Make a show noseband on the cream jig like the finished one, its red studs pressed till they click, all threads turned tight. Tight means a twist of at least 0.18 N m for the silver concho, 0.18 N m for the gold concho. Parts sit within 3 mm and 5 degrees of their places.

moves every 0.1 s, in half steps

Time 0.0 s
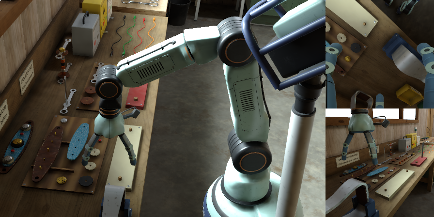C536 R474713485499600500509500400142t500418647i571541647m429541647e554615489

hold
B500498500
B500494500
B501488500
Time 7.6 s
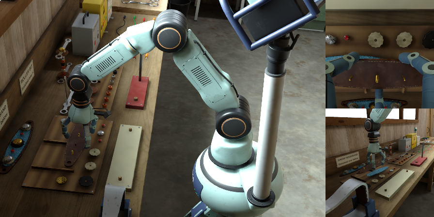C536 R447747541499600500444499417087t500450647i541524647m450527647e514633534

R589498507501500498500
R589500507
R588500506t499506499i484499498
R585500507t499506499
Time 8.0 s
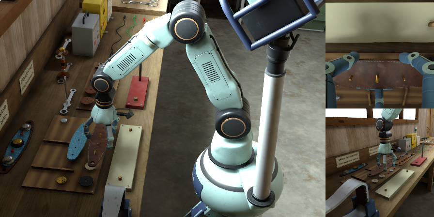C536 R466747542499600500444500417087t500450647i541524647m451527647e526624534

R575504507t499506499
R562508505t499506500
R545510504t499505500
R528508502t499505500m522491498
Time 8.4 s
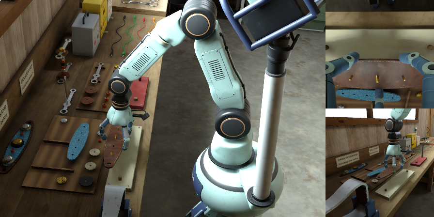C536 R479749544500600500444500417087t500450647i541524647m451527647e534620534

R513504502t499505500i485500498
R504500501t499506500
R500500500t499506499
Rt499505499i485499498
R500500500t499505499
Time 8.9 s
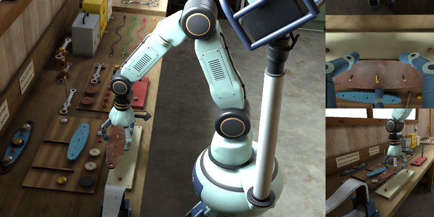C536 R480749544500600500444500417087t500450647i541524647m451527647e534620534

R506506499t499505500m522492498
R514514497t499505500
R521524497t499505500
R527530496t499505500
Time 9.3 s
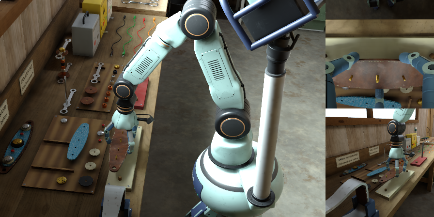C536 R483753543500600500444500417087t500450647i541524647m451528647e534621534

R528532497500498500500t499505500
R523532498t499505500
R513528499t499505499
R506522499t499505499i484499498
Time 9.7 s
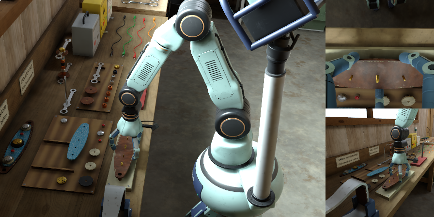C536 R487760543500600500445500417087t500450647i541524647m451528647e531622535

R501516498t499505499
R500512500t499505500
R500510500t499505500
R500510500t499505500
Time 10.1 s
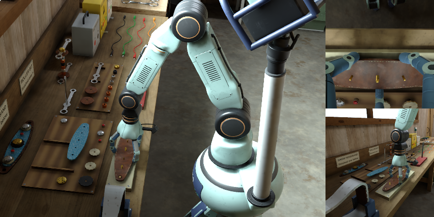C536 R487763543500600500445500417087t500450647i541524647m451528647e528624535

Rt499505500
Rt499505500
R500500500t499505500
Rt499505500m523492498
Rt499504500i489497499m517494499
Rt500501500i496500500m506498500
R500498500t500499500i501501500m499500500
Rt500497500i502502500m497502500
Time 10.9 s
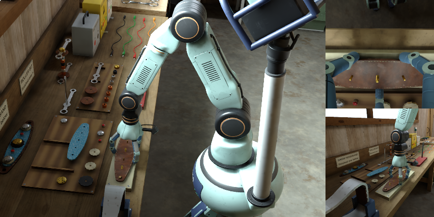C536 R487763543500600500445500417089t500449647i542524647m450528647e527624535

Rt500495500i504503500m496502500
Rt500489500i512507500m493505500
Rt500491500i510506500m495503500
Ri507504500m500501500
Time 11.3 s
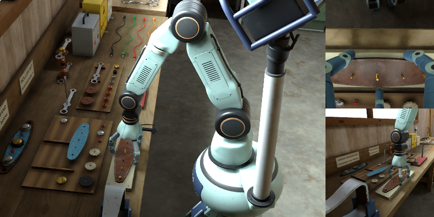C536 R487763543500600500445500417107t500440647i551530647m444532647e527624535

R500494500t500499500m503499500
R500482500
R494466501
R484448506
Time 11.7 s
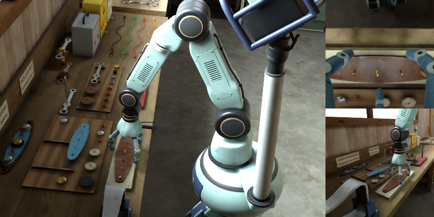C536 R487759543500600500445500417107t500439647i553531647m446531647e531622535

R462444513497500501500t500505500i497498500m504498500
R431464523
R409486531496500499500m504498500
R399496535496500499500t500499500m502499500
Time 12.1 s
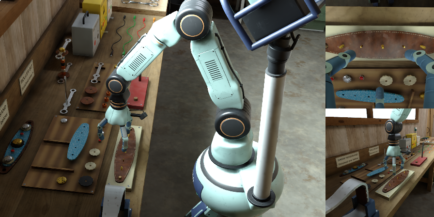C536 R473751547500600498444498417100t500443647i551530647m449529647e529623536

R399500535494500501500t500503500i493496500m507496500
R400502534t500497500i499500500m501499500
R403506533496500502500t500505500i492495500m508495500
R412512530496500502500t500500499i502501500m498501500
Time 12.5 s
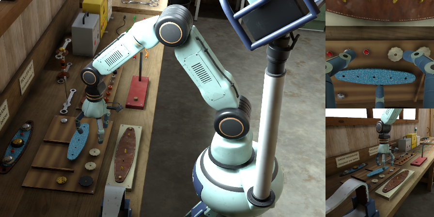C536 R451751555500600495445496417095t500443647i547528647m453527647e515633541

R429516527496500502500
R454516517496500502500
R474514509496500502500t500499500
R489508502
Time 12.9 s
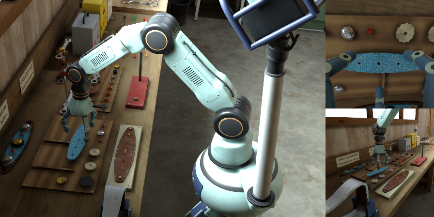C536 R440754559500600491445493417096t500444646i549528647m452528647e507641545

hold
hold
hold
R502514501
